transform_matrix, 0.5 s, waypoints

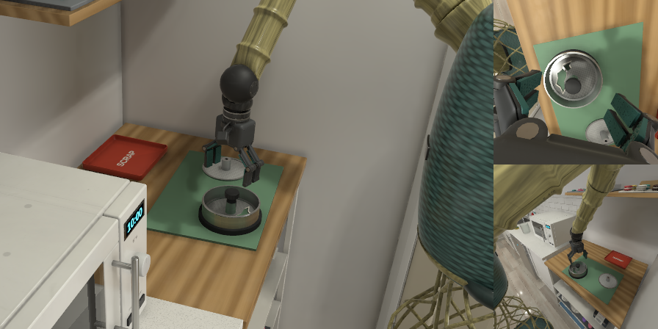R 615 -149 136, 1 1 -100, 91 -41 0, 111. Base. Camera 311 1070 860, 19 -85 -48, -96 -26 8
matrix: 0.414 0.910 0.006 0.615 0.910 -0.414 0.009 -0.149 0.010 0.002 -1.000 0.136; gripper: 0.111
base: 0.000 0.000 0.000

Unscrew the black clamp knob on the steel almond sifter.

matrix: 0.618 0.786 0.005 0.609 0.786 -0.618 0.007 -0.152 0.008 -0.001 -1.000 0.084; gripper: 0.052
